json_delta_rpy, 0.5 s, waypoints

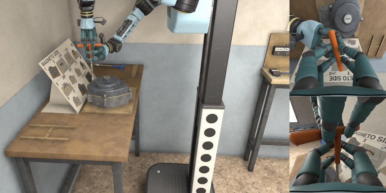R 518 -47 1091, 45 89 1, 89 -45 -1, 0, tips 18 -7 130, 19 6 131, -19 8 130, -19 -6 130. L 508 -60 1145, 0 1 -100, 2 100 1, 9, tips 18 6 130, 19 -19 130, -19 -10 131, -19 14 130. Base. Camera 157 1165 1520, 5 -88 -47, -100 -6 0

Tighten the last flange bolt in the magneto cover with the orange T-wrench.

{"right": {"position": {"x": 0.0, "y": -0.1, "z": 0.1}, "thumb": {"thumb_x": 0.0, "thumb_y": 1.3, "thumb_z": -1.0}, "index": {"index_x": 0.0, "index_y": -3.5, "index_z": -1.6}, "middle": {"middle_x": 0.0, "middle_y": -2.6, "middle_z": -1.1}, "ring": {"ring_x": 0.0, "ring_y": 3.6, "ring_z": -1.7}}, "left": {"position": {"x": 0.8, "y": 0.9, "z": 0.2}, "rotation": {"roll": -0.2, "pitch": 0.1, "yaw": -71.2}, "grip": 0.00, "thumb": {"thumb_x": -0.1, "thumb_y": -13.0, "thumb_z": -7.5}, "index": {"index_x": 0.0, "index_y": 20.9, "index_z": -8.1}, "middle": {"middle_x": 0.0, "middle_y": 22.8, "middle_z": -12.8}, "ring": {"ring_x": 0.0, "ring_y": -22.0, "ring_z": -10.1}}, "base": {"forward": -0.1, "left": -0.1, "turn_left": 0.0}}
